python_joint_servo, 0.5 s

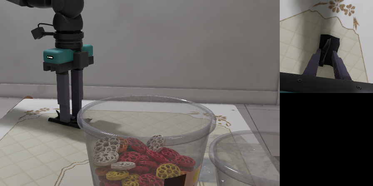R joints 89 76 168 0 -76 2, 60 -667 422, 0 0 -100, 100 -3 0, 34. Torso joints 339. Camera -677 -1248 736, 85 45 -27, 47 -88 2
arm.servo_j([1.556, 1.323, 0.168, 0.001, -1.323, 0.043])
arm.gripper.move(0.034)
torso.move(0.339)

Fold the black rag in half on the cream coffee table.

arm.servo_j([1.509, 1.326, 0.169, 0.001, -1.325, 0.090])
arm.gripper.move(0.038)
